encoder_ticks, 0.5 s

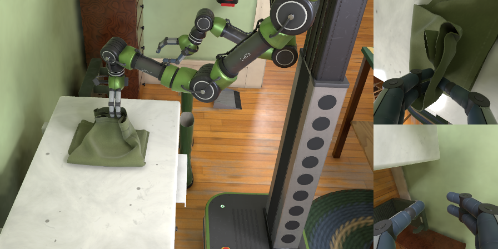R joints 8 -23 136 1 -92 -3, 463 -265 1033, 88 -7 -47, 47 -4 88, 35, tips 0 -27 145, 12 26 146, -12 25 146. L joints -20 31 72 10 -99 112, 617 72 970, 1 49 -87, -1 -87 -50, 2, tips 0 8 143, 12 -11 146, -12 -11 146. Torso joints 717. Base. Camera 393 1362 1929, -2 -79 -61, -100 0 4
2137,1791,3599,2062,1002,2015,35,0,-27,145,12,26,146,-12,25,146,1817,2405,2865,2160,917,3317,2,0,8,143,12,-11,146,-12,-11,146,717,0,0,2048

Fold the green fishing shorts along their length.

2138,1791,3599,2062,1003,2014,35,0,-27,145,12,27,146,-12,25,146,1789,2416,2800,2128,965,3333,0,0,-3,138,12,0,141,-12,1,141,717,0,0,2048
